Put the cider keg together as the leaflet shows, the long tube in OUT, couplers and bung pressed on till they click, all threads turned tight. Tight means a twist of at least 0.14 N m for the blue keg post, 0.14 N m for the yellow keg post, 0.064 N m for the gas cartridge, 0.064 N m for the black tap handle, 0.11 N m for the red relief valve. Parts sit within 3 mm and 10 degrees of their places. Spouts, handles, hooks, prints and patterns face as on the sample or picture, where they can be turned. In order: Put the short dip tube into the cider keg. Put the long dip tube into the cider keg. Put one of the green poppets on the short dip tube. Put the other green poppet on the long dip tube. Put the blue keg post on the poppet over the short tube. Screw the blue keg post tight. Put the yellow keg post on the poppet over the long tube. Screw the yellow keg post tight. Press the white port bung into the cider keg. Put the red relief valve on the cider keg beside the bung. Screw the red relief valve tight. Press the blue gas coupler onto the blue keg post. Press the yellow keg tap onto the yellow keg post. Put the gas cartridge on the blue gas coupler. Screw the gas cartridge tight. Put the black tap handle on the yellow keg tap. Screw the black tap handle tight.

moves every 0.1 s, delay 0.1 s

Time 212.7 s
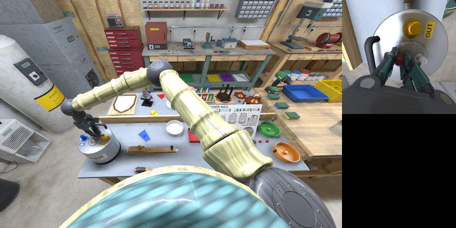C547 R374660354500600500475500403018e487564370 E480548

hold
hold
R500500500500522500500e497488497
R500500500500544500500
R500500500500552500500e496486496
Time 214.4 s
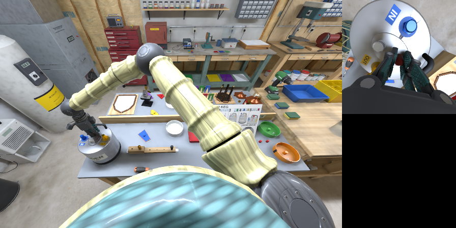C547 R373660354500600500482500598018e479545362 E480548

R501500500500551500500e493485491
R501500500500552500500
R500500500500553500500e491484488
R500500499500554500500
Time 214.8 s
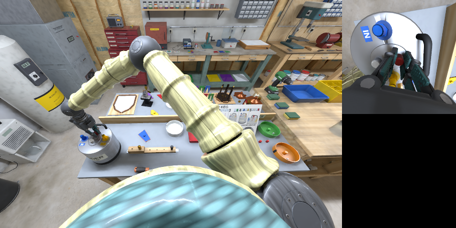C547 R373660354500600500549500587018e477540358 E480548

R500500499500554500500e490482485
R500500499500554500500
R500500499500554501500e488482482
R500500499500554500500
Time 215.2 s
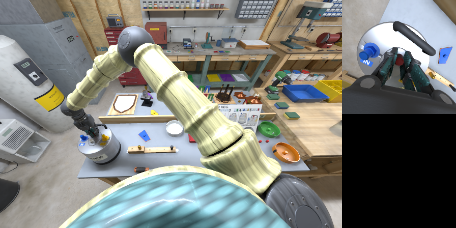C547 R373660354500600500597500522018e471532352 E480548

R500500499500554500500e486483479
R500500499500553500500
R500500499500549500500e490489484
R500500499500545501511e497496495
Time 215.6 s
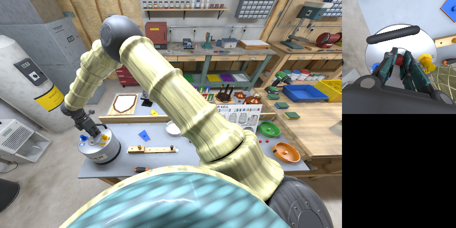C547 R374660354500600500578500437018e465524342 E480548

R500500499500532501500e501500501
R500499500500516500500
R500499500500490500500e510511516
R500499500500463500500e518520528
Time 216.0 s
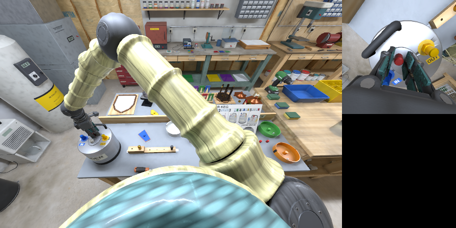C547 R374660354500600500563500422029e467526344 E480548

R501501502500450500500e518521526
R501500502500446500500
R500500499501445500500e513518518
R499500499501446500500
